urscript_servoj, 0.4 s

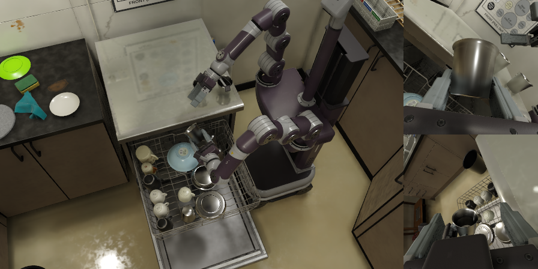R joints -13 0 2 125 102 9 -63, 499 -55 995, 75 32 -57, -10 -80 -59, 94. L joints 13 62 -24 109 -99 -88 -117, 515 65 883, 10 -99 -12, -85 -15 50, 59. Torso joints 520. Base. Camera 753 857 2241, -16 -50 -85, -95 31 0
servoj([-0.2264, -0.0013, 0.0314, 2.1888, 1.7867, 0.1488, -1.0932]) # right
rq_move(0) # right
servoj([0.2201, 1.0854, -0.4138, 1.8977, -1.7361, -1.5349, -2.0497]) # left
rq_move(94) # left
set_torso([0.520])
set_base([0.000, 0.000, 0.0000])

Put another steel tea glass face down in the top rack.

servoj([-0.3589, -0.2966, 0.4868, 1.9590, 1.8850, -0.2396, -1.0351]) # right
servoj([0.2421, 1.0596, -0.4042, 1.8894, -1.8270, -1.4500, -1.7582]) # left
rq_move(121) # left
set_torso([0.522])
